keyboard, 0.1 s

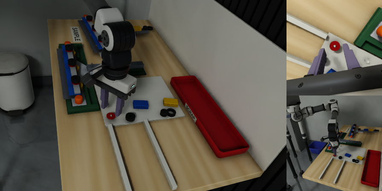R -20 488 519, -1 100 -1, -86 0 51, 39. Base. Camera 536, 9 64 77, 99 -15 0

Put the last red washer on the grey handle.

> d1 f8
